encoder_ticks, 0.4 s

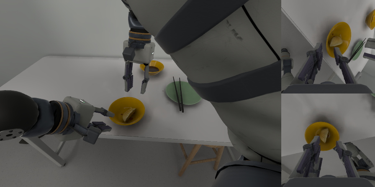R joints 160 -23 -43 106 51 -75 9, 382 -262 887, -8 19 -98, -88 -47 -2, 41. L joints 127 16 73 114 -99 -37 120, 362 -123 837, 15 -60 -78, 20 -76 62, 30. Torso joints 390. Camera 120 -55 1158, 56 -49 -67, -66 -75 0
3868,1781,1561,3250,2625,1195,2147,41,3488,2233,2880,3343,924,1625,3410,30,390

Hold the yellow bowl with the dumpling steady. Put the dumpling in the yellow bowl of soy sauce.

3873,1828,1671,3277,2634,1300,2312,41,3486,2234,2878,3349,902,1628,3430,30,391
